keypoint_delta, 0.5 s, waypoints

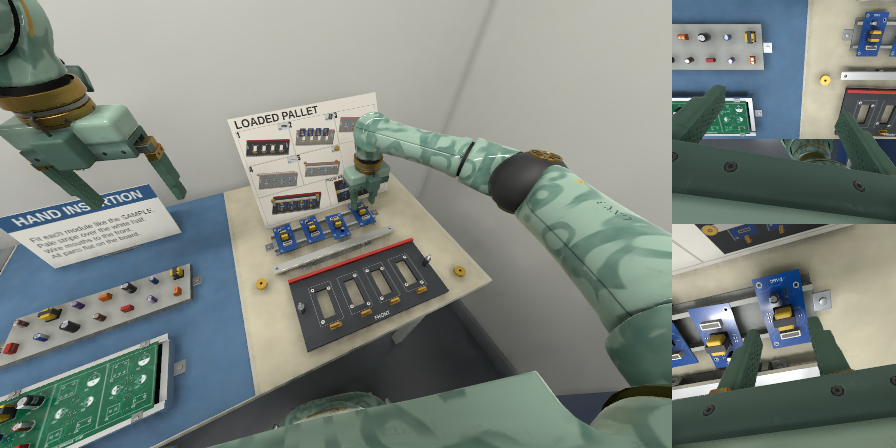R 77 453 461, 0 100 0, 92 0 40, 46. L -305 234 254, 0 100 0, 98 0 18, 110. Base. Head -10 50. Camera 522, 0 77 64, 100 0 0

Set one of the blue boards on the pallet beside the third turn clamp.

R499533502500500501500500500 L500500500 B500500500
